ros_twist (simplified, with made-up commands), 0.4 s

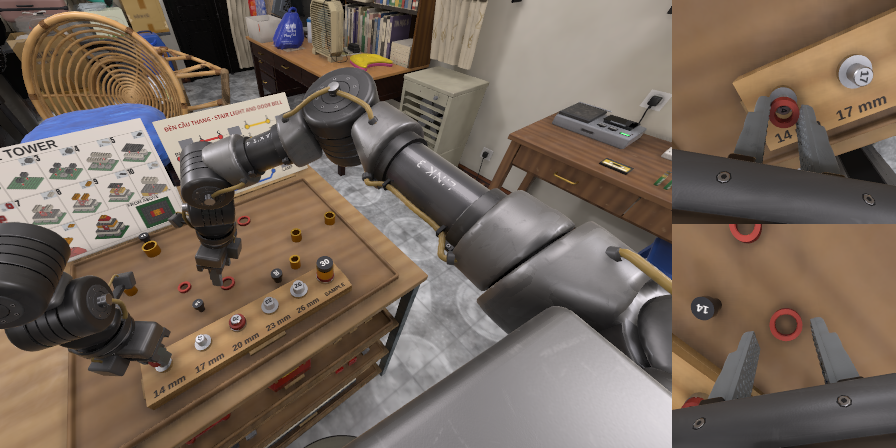R 577 25 64, 10 18 -98, 87 -50 0, 47. L 430 168 77, 8 -5 -100, -50 -87 0, 25. Base. Camera 122 -38 593, 63 -33 -71, -46 -89 0

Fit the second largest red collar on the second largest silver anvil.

right_twist: {linear: {x: -0.002, y: -0.002, z: -0.079}, angular: {x: 0.00, y: 0.00, z: 0.00}}
right_gripper: {position: 0.047}
left_twist: {linear: {x: 0.001, y: 0.000, z: -0.035}, angular: {x: 0.00, y: 0.00, z: 0.00}}
left_gripper: {position: 0.000}
cmd_vel: {linear: {x: 0.000, y: 0.000}, angular: {z: 0.000}}
